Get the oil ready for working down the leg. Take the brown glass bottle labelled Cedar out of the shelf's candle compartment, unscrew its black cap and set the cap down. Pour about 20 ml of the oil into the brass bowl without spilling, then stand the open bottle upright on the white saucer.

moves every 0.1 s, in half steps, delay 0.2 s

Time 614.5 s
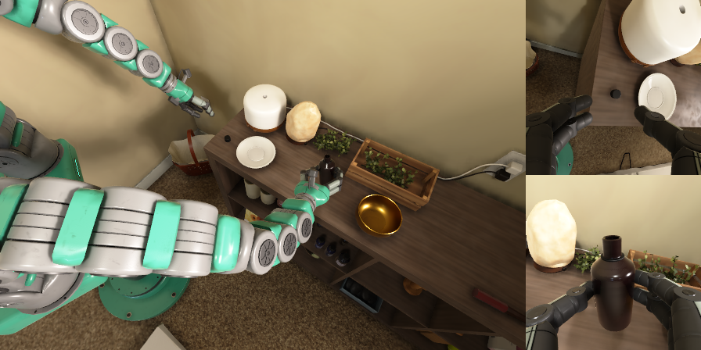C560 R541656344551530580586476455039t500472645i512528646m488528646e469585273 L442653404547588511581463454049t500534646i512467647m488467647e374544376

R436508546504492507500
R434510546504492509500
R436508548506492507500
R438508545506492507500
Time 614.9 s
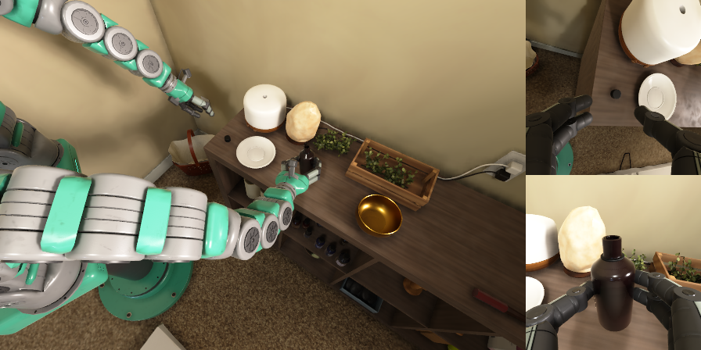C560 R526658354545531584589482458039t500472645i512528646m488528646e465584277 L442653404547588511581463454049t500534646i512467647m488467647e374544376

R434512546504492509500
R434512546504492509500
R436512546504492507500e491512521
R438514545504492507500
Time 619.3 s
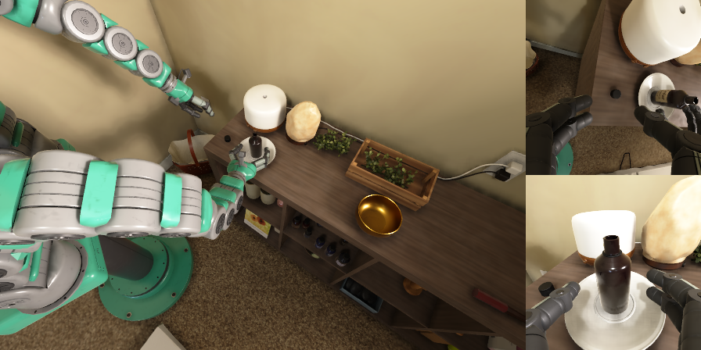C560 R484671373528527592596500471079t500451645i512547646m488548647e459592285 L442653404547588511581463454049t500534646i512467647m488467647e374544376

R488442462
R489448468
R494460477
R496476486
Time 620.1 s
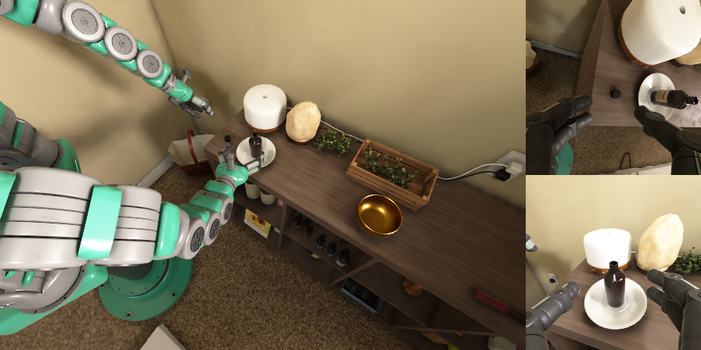C560 R481655362528527592596500471079t500451645i512548646m488548647e451577274 L442653404547588511581463454049t500534646i512467647m488467647e374544376

hold
hold
hold
hold
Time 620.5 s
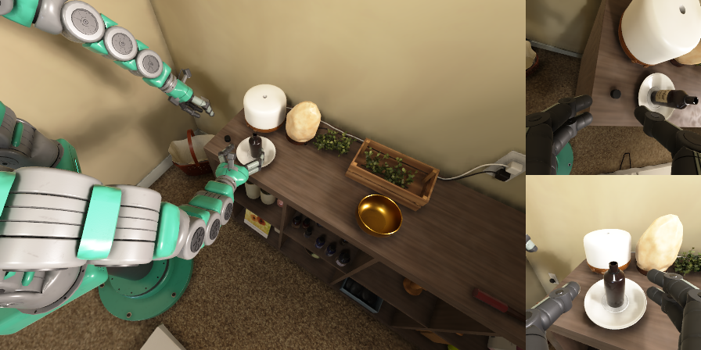C560 R481654362528527592596500471079t500451645i512548646m488548647e451577274 L442653404547588511581463454049t500534646i512467647m488467647e374544376

hold
hold
hold
hold
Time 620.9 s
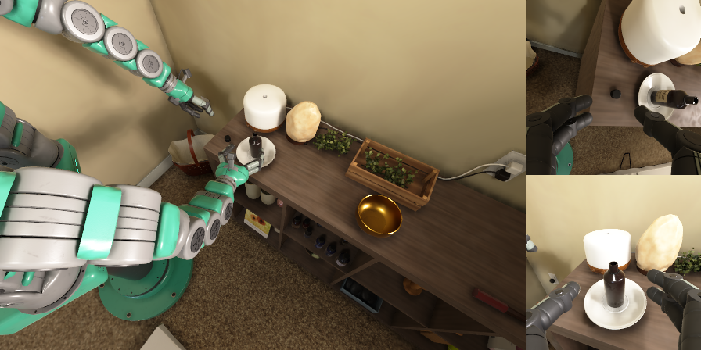C560 R481654362528527592596500471079t500451645i512548646m488548647e451577274 L442653404547588511581463454049t500534646i512467647m488467647e374544376

hold
hold
hold
hold
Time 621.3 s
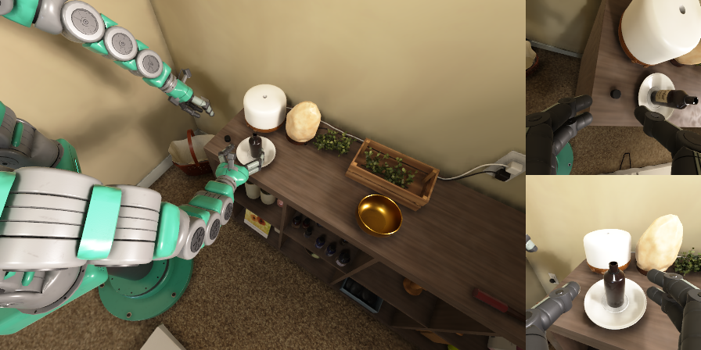C560 R481654362528527592596500471079t500451645i512548646m488548647e451577274 L442653404547588511581463454049t500534646i512467647m488467647e374544376

hold
hold
hold
hold
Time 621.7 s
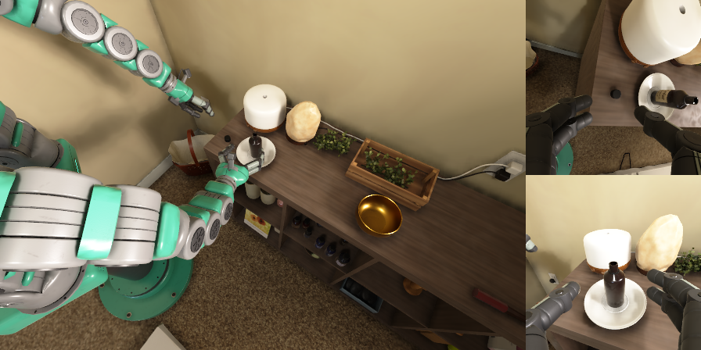C560 R481654362528527592596500471079t500451645i512548646m488548647e451577274 L442653404547588511581463454049t500534646i512467647m488467647e374544376

done
